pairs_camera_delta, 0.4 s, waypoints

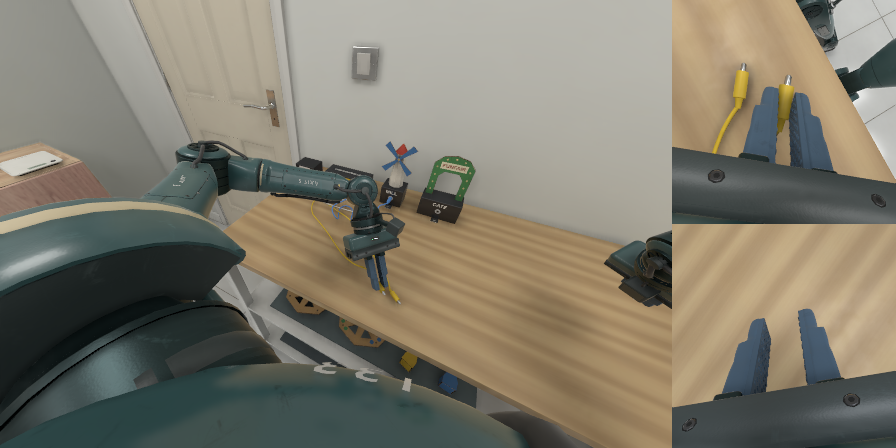R 572 129 421, 57 46 68, 31 64 -70, 24. L 98 132 504, 22 97 14, -93 25 -27, 11. Base. Head 40 42. Camera 494, 0 -74 -67

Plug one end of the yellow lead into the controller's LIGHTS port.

R: position x=+0 y=+0 z=+0 rotation rx=+0.0 ry=-0.1 rz=+0.0 | L: position x=+2 y=-58 z=+39 rotation rx=+0.4 ry=-18.7 rz=-17.0 grip=-11
